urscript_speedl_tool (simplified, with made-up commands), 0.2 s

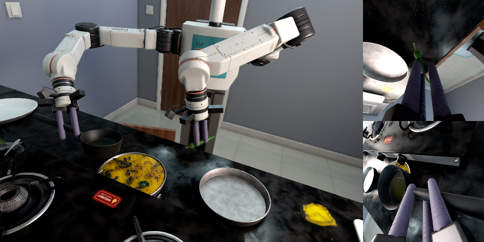R -306 417 598, 33 67 -66, -83 -12 -54, 33. L 103 419 632, 20 98 2, -39 6 92, 20. Camera 518, 5 49 87, 100 -10 0

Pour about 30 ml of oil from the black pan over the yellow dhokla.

right: speedl(in_tool([0.114, -0.005, 0.077, 0.12, 0.13, -0.31]), a=5)
right: rq_move(255)
left: speedl(in_tool([-0.140, -0.173, 0.020, 0.12, -0.15, 0.63]), a=5)
left: rq_move(217)
